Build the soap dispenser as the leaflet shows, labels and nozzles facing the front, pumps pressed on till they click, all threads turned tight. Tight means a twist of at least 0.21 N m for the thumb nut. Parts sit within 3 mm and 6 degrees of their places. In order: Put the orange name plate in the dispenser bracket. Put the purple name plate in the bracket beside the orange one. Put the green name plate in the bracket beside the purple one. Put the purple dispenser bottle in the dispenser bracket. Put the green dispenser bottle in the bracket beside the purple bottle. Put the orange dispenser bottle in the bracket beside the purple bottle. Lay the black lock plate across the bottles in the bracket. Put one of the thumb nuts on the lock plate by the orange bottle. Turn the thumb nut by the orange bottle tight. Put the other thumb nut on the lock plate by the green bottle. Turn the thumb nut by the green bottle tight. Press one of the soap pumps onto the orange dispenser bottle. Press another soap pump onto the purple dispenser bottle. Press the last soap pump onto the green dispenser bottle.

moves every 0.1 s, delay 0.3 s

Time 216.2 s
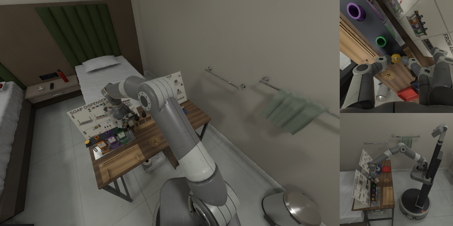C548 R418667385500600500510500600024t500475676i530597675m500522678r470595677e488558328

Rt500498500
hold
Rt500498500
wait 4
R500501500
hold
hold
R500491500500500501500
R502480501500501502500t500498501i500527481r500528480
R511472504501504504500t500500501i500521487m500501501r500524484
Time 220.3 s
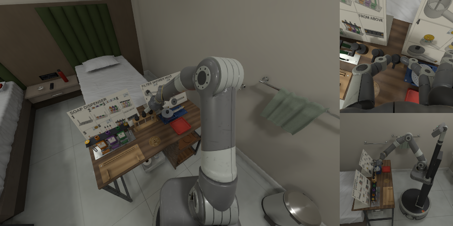C548 R461663417458583537566500575023t500475675i530621660m500522677r470621660e530542327

Rt500504500m500497500r500504496
Rt500505500m500496500
Rt500505500
Rt500505500m500496500
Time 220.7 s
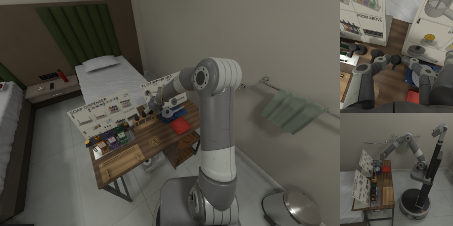C548 R460664418458582538567500574026t500475676i530624657m500523678r470619662e530542328

Rt500501500m500501500
Rt500506497i500497503m500490496r500504496
Rt500513494i500493506m500479491r500501500
Rt500518492i500493506m500471487r500496503
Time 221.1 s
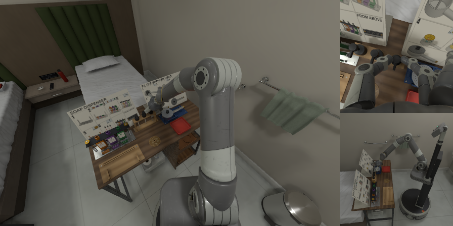C548 R460664418458582538567500574019t500479676i530625657m500521678r470619662e530542328

Ri500492506m500473488r500494505
Ri500492506r500492506
Ri500492506r500492506
Ri500492505r500493504
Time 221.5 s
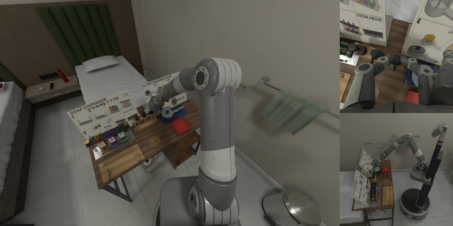C548 R460664418458582538567500574014t500481675i530619662m500518677r470617664e530542328

Ri500492505
R500498500i500492505r500498501
R500488500i500492505r500494503
R500475499i500492505r500493504
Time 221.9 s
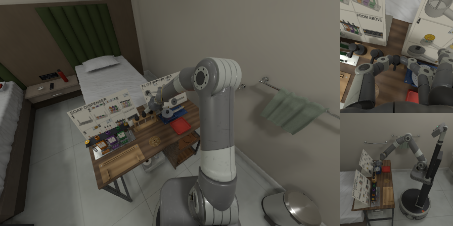C548 R460664418458582538567500574014t500481675i530609669m500518677r470607671e530542328

R500462499
R501455500i500497501r500495502
R501451500
R500450500r500497501
